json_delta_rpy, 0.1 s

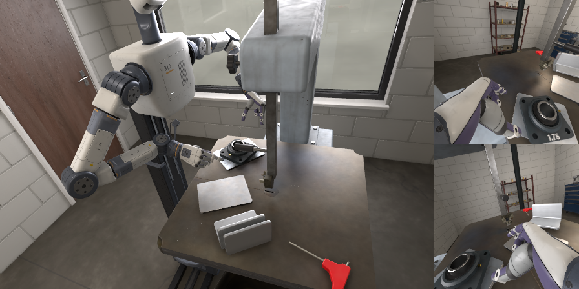R 299 -86 92, 52 63 -58, 85 -47 25, 60, tips 15 -4 124, 15 97 125, 6 43 74, -10 40 66, -22 39 59. L 367 185 117, -4 -63 -77, -100 6 1, 58, tips 15 4 124, 15 -93 127, 6 -44 74, -10 -40 66, -22 -39 59. Base. Camera 762 -741 731, -45 67 -59, 87 47 -13

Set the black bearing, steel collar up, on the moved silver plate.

{"right": {"position": {"x": 0.0, "y": -0.6, "z": 0.2}, "rotation": {"roll": 0.1, "pitch": -0.1, "yaw": 0.0}}}
